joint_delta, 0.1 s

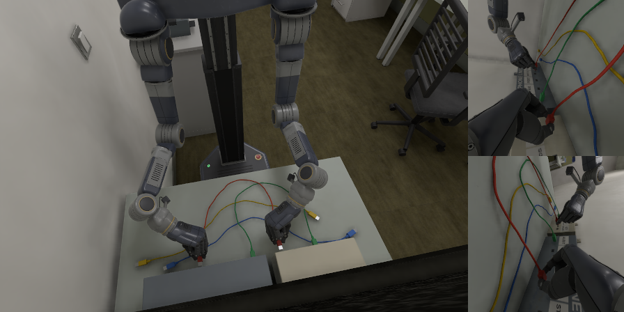R joints 15 26 -2 69 52 -71 -121, 609 -188 59, 65 3 -76, 3 100 7, 3, tips 15 34 124, 15 60 126, 7 45 63, -10 43 57, -22 42 51. L joints -4 24 2 73 43 -60 -110, 609 70 62, 67 -3 -74, -1 100 -6, 3, tips 15 -34 124, 16 -59 126, 7 -45 63, -10 -43 56, -22 -41 51. Torso joints 627. Base. Camera 739 -53 812, -53 4 -84, 17 98 -6

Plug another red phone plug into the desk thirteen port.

R500510499478504502484497t501508498i501491498m500500500r500500500l501499500 L502508500480508503486497t501493498i502507498m500500500r500500500l500500500 B500500500
